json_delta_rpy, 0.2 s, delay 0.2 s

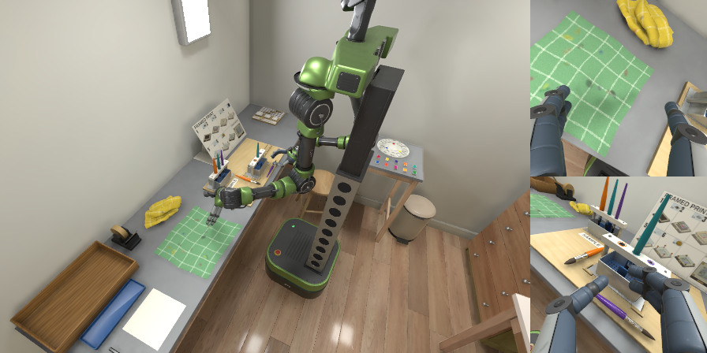R 333 -61 918, 80 49 -34, 60 -69 41, 27, tips 0 -23 146, 12 21 147, -12 21 146. L 399 461 951, 47 16 -87, 54 -83 14, 126, tips 0 75 145, 12 -74 147, -12 -74 147. Base. Camera -166 1011 1906, 33 -64 -69, -87 -50 4

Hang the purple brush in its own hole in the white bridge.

{"right": {"position": {"x": -9.0, "y": -7.5, "z": -10.4}, "rotation": {"roll": -12.1, "pitch": 4.7, "yaw": 7.0}, "grip": 0.21}}
